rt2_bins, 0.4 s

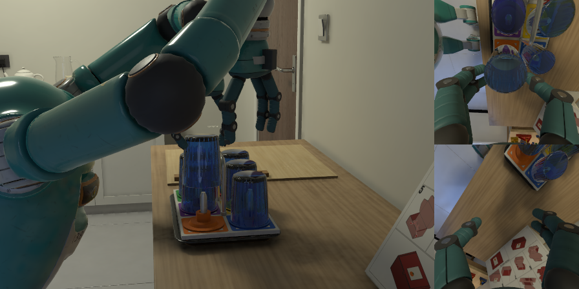R 454 -219 263, -1 5 -100, 71 71 2, 87, tips 0 -53 146, 12 51 147, -12 51 146. L 393 -46 209, 0 -6 -100, 100 1 0, 62, tips 0 39 145, 12 -42 146, -12 -38 146. Base. Camera 296 -1071 436, 12 97 -22, 99 -12 -1

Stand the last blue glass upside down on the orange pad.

0 128 125 128 121 126 128 77 128 128 128 128 128 128 128 128 128 126 125 102 136 127 128 160 128 128 128 128 128 128 128 128 128 128 128 128
